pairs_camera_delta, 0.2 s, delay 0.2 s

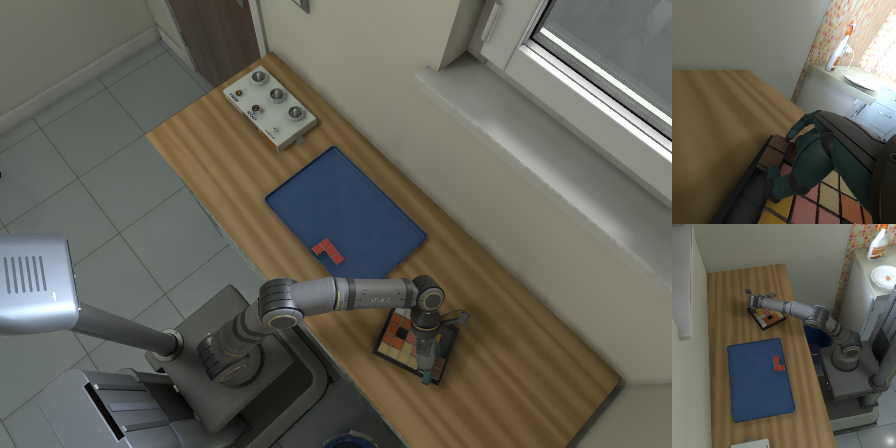R 237 340 1038, 40 53 75, -43 83 -36, 28, tips 13 12 92, 14 69 92, 6 38 53. Base. Camera 1119, 0 -37 -93

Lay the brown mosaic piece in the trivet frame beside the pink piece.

position x=-1 y=+1 z=+7 grip=-15 thumb thumb_x=+0 thumb_y=+12 thumb_z=-4 index index_x=+2 index_y=-16 index_z=-5 middle middle_x=+0 middle_y=+0 middle_z=+0
